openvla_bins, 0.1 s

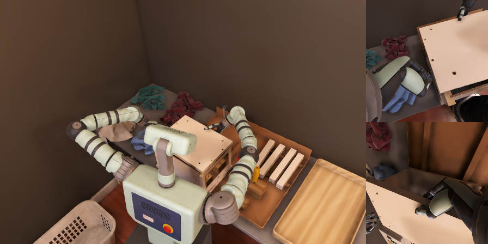R 132 56 1606, -97 24 1, 17 64 75, 11, tips 14 14 104, 18 37 104, 4 37 104. L -141 77 1598, 34 92 20, -54 37 -76, 0, tips 18 -37 67, 14 -40 104, 5 -37 62. Base. Camera 1373, -9 -72 -69

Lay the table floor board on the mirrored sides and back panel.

128 128 128 128 128 128 0 128 128 128 128 128 128 128 128 128 128 128 128 128 128 128 0 128 128 128 128 128 128 128 128 128 128 128 128
